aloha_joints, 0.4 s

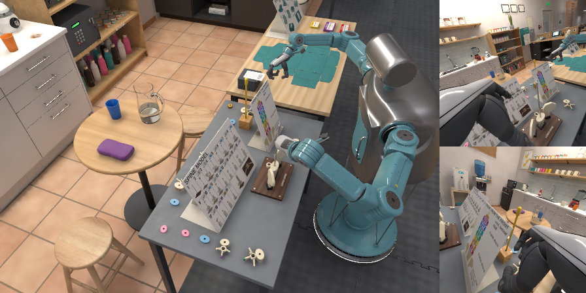R joints 78 81 -60 101 111 -56 7, 516 -345 974, -8 45 -89, 96 26 5, 23, tips 16 20 106, 17 74 107, 6 43 74. L joints 100 70 -56 90 122 -83 1, 489 306 1116, -21 -43 -88, -81 58 -8, 69, tips 15 11 123, 15 -103 125, 6 -43 74. Torso joints 217. Base. Camera 607 1154 1988, 11 -69 -71, -99 -12 -4
[1.744, 1.217, -0.985, 1.577, 2.132, -1.455, 0.016, 0.72, 0.015, 0.011, 0.123, 0.015, -0.103, 0.125, 0.006, -0.043, 0.074, 1.370, 1.422, -1.041, 1.768, 1.937, -0.975, 0.115, 0.24, 0.016, 0.020, 0.106, 0.017, 0.074, 0.107, 0.006, 0.043, 0.074, 0.217, 0.000, 0.000, 0.000]

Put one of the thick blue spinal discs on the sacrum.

[1.744, 1.216, -0.986, 1.577, 2.131, -1.455, 0.016, 0.72, 0.015, 0.011, 0.123, 0.015, -0.105, 0.125, 0.006, -0.043, 0.074, 1.149, 1.446, -1.170, 1.812, 1.693, -0.607, 0.328, 0.24, 0.017, 0.020, 0.106, 0.016, 0.074, 0.108, 0.006, 0.044, 0.075, 0.217, 0.000, 0.000, 0.000]
